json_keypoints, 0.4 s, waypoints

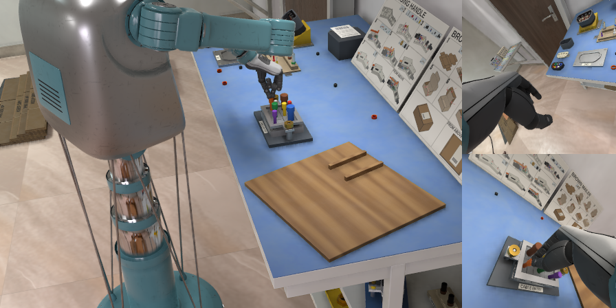R 459 -116 95, 1 0 -100, 66 -75 1, 0, tips 13 42 124, 17 51 126, 6 44 67. L 376 499 248, 0 0 -100, -87 -50 0, 26, tips 15 -18 124, 15 -75 125, 7 -43 74. Base. Camera -668 -1409 949, 51 69 -52, 77 -63 -8
{"right": {"points": [457.4, -116.7, 215.2, 452.5, -108.8, 95.2, 465.6, -123.9, 95.3], "thumb": [12.6, 42.2, 124.2], "index": [17.4, 51.1, 125.5], "middle": [6.4, 43.6, 67.3]}, "left": {"points": [375.8, 499.1, 367.8, 356.2, 487.4, 247.7, 396.2, 510.4, 247.8], "thumb": [14.7, -18.1, 124.2], "index": [14.9, -75.1, 125.3], "middle": [6.6, -43.3, 74.4]}, "base": [0.0, 0.0, 0.000]}

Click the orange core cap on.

{"right": {"points": [455.5, -123.2, 225.3, 449.0, -115.7, 105.3, 462.1, -130.8, 105.3], "thumb": [15.4, 47.1, 122.9], "index": [17.6, 45.9, 123.6], "middle": [6.3, 43.6, 67.2]}, "left": {"points": [378.3, 498.5, 367.6, 358.4, 487.0, 247.6, 398.4, 510.0, 247.6]}}
